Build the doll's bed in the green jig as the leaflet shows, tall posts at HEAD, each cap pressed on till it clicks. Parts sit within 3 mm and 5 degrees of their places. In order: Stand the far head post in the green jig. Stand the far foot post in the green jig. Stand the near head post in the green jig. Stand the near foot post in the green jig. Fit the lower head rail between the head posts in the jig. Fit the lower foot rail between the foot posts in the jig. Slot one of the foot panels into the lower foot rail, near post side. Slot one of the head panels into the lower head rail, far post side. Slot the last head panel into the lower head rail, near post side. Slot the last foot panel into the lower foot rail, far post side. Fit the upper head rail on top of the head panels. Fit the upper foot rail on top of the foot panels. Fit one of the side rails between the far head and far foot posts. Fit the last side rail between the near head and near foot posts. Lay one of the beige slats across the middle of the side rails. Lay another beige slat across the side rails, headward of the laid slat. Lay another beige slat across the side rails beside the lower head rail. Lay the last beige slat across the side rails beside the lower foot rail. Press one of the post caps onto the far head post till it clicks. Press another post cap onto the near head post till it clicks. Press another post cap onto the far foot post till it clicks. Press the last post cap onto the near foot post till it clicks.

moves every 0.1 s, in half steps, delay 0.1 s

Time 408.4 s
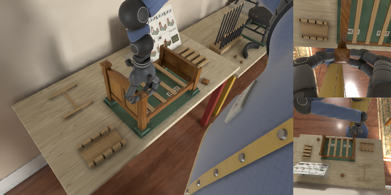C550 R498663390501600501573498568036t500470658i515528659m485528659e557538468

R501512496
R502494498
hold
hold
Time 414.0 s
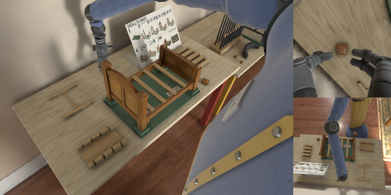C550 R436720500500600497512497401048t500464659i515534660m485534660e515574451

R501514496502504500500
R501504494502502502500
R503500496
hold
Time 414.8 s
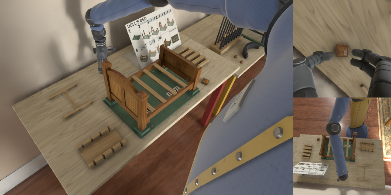C550 R436724500500600498509498400048t500464659i515534660m485534660e513578449

hold
hold
R503516496
R504536497
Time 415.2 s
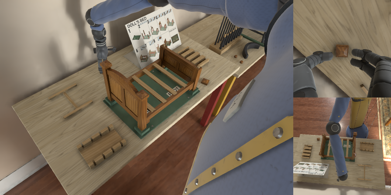C550 R436724500500600498509498400048t500464659i515534660m485534660e514578449

R504540497
R501528496502500500500
R505514495
R503500496
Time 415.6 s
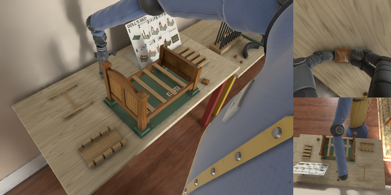C550 R436733500500600498509498400048t500464659i515534660m485534660e509584444

hold
Rt500504500i500496500m500496500
Ri500495500m500495500
Rm500495500
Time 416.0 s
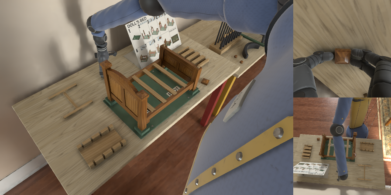C550 R436733500500600498509498400044t500466659i515532660m485533660e509585444

Rt500506500i500495500m500495500
Rt500501500i500495500m500500501
Rt500503499i500498499m500498499
Rt500508496i500494497m500493497
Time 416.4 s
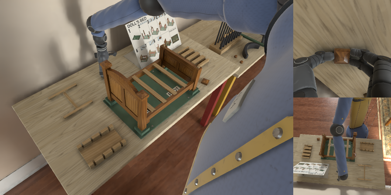C550 R436733500500600498509498400039t500468659i515529660m485530661e509585444

Rt500514494i500490495m500489495
R501492496t500514494i500489496m500489496
R503476496t500514494i500488496m500488496
R503452496
R505422495500502500500
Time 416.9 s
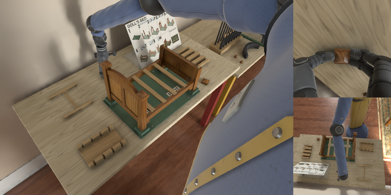C550 R436731500500600498509498400036t500470658i515528659m485529659e510583445

R509402495
R512390498498504500500e531434534
R514388498498506498500
R518386498498506498500
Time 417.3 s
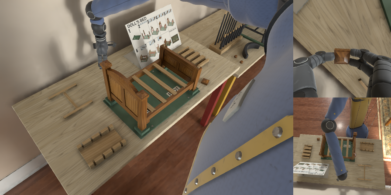C550 R437712500500600499507499400036t500470658i515528660m485528660e521569455

R526390497498508498500
R538394499498510500500
R550400499498512500500
R571414501498514498500
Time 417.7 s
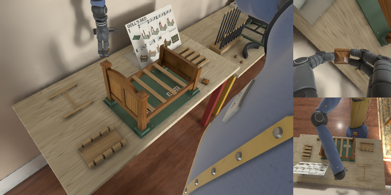C550 R442689500499600499501499400036t500470658i515528660m485528660e535555463

R585432503498518498500
R600456505498522498500e587476515
R609476504498524498500
R611488503498526498500
